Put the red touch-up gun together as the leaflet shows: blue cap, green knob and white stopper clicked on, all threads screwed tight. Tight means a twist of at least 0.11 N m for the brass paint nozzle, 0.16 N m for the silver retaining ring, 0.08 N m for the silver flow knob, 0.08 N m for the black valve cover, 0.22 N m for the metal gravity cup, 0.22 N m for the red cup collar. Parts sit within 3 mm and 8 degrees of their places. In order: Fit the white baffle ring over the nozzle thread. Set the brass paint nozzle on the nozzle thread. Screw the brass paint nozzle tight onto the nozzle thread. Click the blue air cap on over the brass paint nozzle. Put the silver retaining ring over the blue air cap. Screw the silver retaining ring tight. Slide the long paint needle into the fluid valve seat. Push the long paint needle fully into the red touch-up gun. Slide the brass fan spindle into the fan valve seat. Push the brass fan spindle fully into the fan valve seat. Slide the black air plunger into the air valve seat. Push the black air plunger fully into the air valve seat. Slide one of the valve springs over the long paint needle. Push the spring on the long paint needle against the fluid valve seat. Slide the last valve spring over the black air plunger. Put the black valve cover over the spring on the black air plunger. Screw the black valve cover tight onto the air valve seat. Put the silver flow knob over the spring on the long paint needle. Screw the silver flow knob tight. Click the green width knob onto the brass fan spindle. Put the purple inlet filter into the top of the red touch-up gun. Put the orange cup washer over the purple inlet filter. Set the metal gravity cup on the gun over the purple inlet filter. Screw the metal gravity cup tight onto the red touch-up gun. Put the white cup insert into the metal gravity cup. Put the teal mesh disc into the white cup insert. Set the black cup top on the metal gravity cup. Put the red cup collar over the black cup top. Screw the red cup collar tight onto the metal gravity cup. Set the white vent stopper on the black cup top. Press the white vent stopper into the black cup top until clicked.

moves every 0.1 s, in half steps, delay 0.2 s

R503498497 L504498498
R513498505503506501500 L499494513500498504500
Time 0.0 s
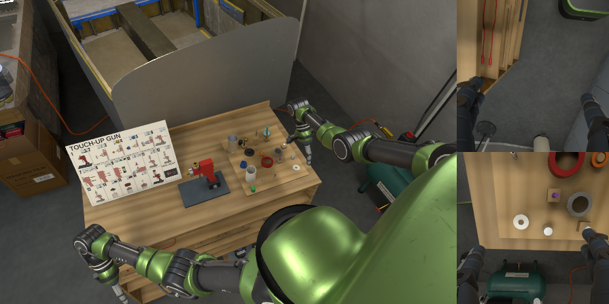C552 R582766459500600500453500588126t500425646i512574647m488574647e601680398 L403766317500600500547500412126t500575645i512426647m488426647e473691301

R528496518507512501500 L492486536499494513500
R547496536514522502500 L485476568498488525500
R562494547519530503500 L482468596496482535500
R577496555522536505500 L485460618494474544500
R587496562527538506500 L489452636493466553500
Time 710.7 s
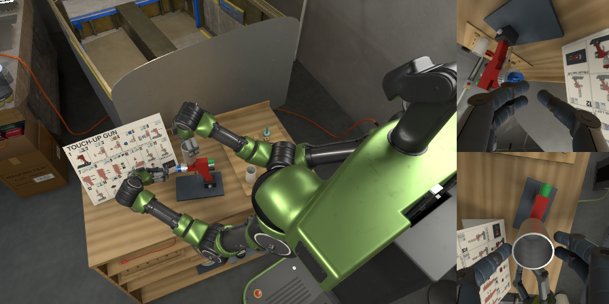C552 R459716427501600500569499427056t500463645i512536646m488537647e548696394 L431744418554554565416525549011t500515646i512487646m488487647e491728335

hold
hold
hold
Rt500504500i500496500m500496500
R504498500500502500500t500505500i500495500m500495500
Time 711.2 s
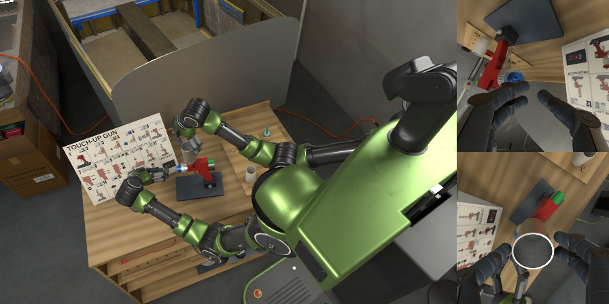C552 R459716427500600500582500442057t500462646i512536646m488537647e549697395 L431744418554554565416525549011t500515646i512487646m488487647e491728335

Rt500505500m500495500
R504498500500508500500t500505500i500495500m500495500
R504498498500532500500t500504499i500498500m500498500
R504498500500562500500t500508498i500496499m500495499
R504498500500584500500t500512497i500493499m500492498
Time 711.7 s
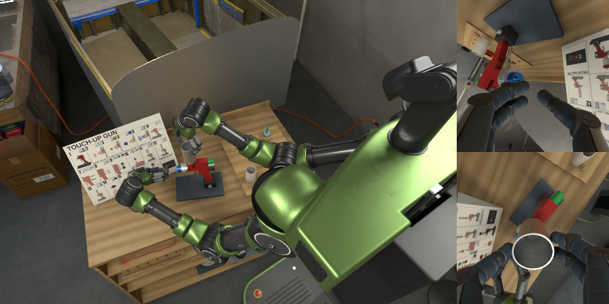C552 R459716427501600500578499438047t500467646i512531646m488531647e549697395 L431744418554554565416525549011t500515646i512487646m488487647e491728335

R504498500502596499500t500512497i500492498
R504496500502600499500t500513497i500490498m500490498
R504496500502600499500
R504496500503600501500
R505496502503600501500
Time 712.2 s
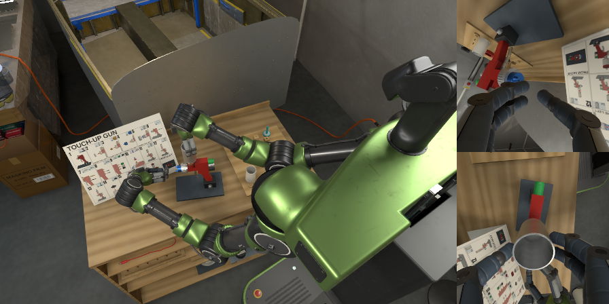C552 R459716427501600499524499403044t500469645i512530646m488531646e543689392 L431744418554554565416525549011t500515646i512487646m488487647e492728335

R505496502503600501500
R505496502502594499500
R507496501502568499500
hold
hold
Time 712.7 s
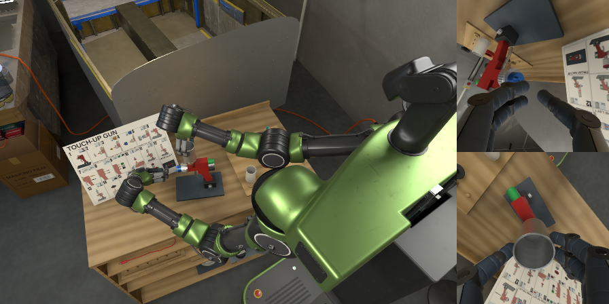C552 R460716427501600500458500409044t500469645i512530646m488531646e536673393 L431744418554554565416525549011t500515646i512487646m488487647e491728335

hold
hold
R505496502500500500500
hold
hold
hold
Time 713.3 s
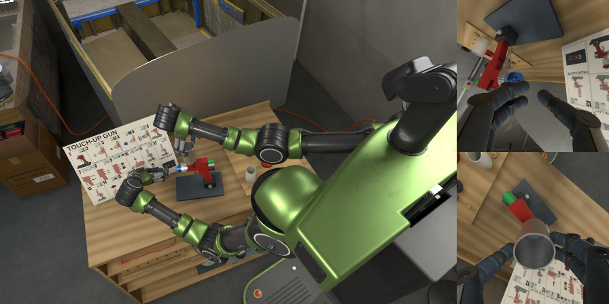C552 R460716427501600500452500412044t500470645i512531646m488531646e535671393 L431744418554554565416525549011t500515646i512487646m488487647e492728335

R506498499
hold
hold
R506498499500500500500
Rt500507499i500494499m500493499
